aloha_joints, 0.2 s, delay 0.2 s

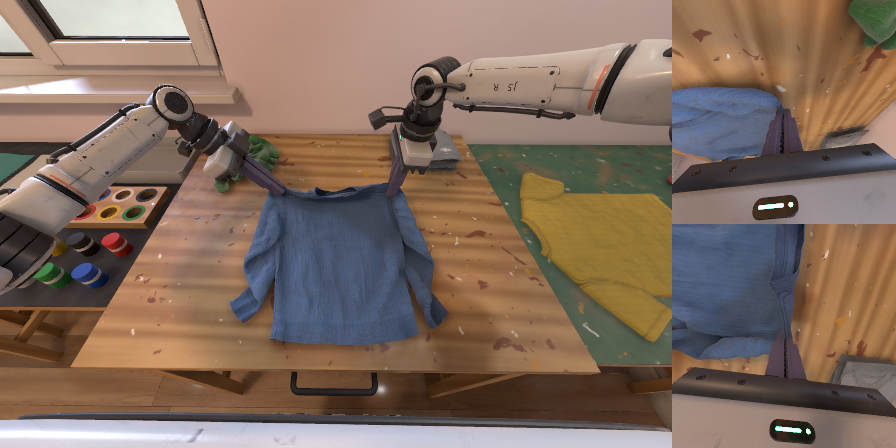R joints 103 20 -118 68 -70 66 -49, 598 -131 893, 11 9 -99, 99 1 11, 2. L joints 66 35 -57 67 95 -78 -69, 597 152 892, 9 -58 -81, 99 0 11, 3. Torso joints 341. Base. Camera 147 1 1305, 63 1 -77, 1 -100 0
[1.150, 0.618, -0.998, 1.171, 1.653, -1.368, -1.200, 0.02, 1.802, 0.356, -2.055, 1.190, -1.216, 1.152, -0.852, 0.02, 0.341, 0.000, 0.000, 0.000]

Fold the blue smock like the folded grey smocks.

[1.148, 0.498, -0.993, 0.921, 1.614, -1.290, -1.390, 0.04, 1.690, 0.276, -2.048, 0.990, -1.254, 1.076, -0.942, 0.00, 0.341, 0.000, 0.000, 0.000]
